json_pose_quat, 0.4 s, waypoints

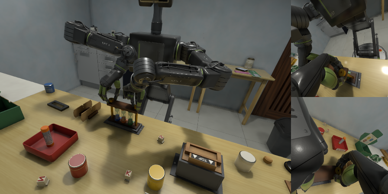R 425 -64 133, 0 -1 -100, 85 -52 0, 25, tips 14 25 125, 23 66 125, 6 65 125, -10 42 56, -22 42 51. L 427 67 135, -1 -1 -100, 75 67 -2, 24, tips 15 -27 124, 24 -68 125, 5 -64 125, -10 -42 56, -22 -42 51. Base. Camera 912 278 466, -83 -29 -48, -37 93 7
{"right": {"position": [0.425, -0.064, 0.133], "rotation": [0.002, 0.873, 0.488, -0.002], "gripper": 0.025, "thumb": [0.014, 0.025, 0.125], "index": [0.023, 0.066, 0.125], "middle": [0.006, 0.065, 0.125], "ring": [-0.010, 0.042, 0.056], "little": [-0.022, 0.042, 0.051]}, "left": {"position": [0.427, 0.067, 0.135], "rotation": [0.004, -0.408, -0.913, 0.008], "gripper": 0.024, "thumb": [0.015, -0.027, 0.124], "index": [0.024, -0.068, 0.125], "middle": [0.005, -0.064, 0.125], "ring": [-0.010, -0.042, 0.056], "little": [-0.022, -0.042, 0.051]}, "base": [0.000, 0.000, 0.000]}

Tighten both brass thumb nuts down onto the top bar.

{"right": {"position": [0.424, -0.064, 0.134], "rotation": [0.000, 0.628, 0.778, -0.006], "gripper": 0.029, "thumb": [0.015, 0.024, 0.125], "index": [0.023, 0.068, 0.125], "middle": [0.006, 0.068, 0.125], "little": [-0.021, 0.041, 0.052]}, "left": {"position": [0.427, 0.070, 0.135], "rotation": [0.007, -0.037, -0.999, 0.002], "gripper": 0.027, "thumb": [0.015, -0.026, 0.123], "index": [0.025, -0.070, 0.125], "middle": [0.005, -0.065, 0.125], "ring": [-0.010, -0.041, 0.056], "little": [-0.021, -0.042, 0.051]}}
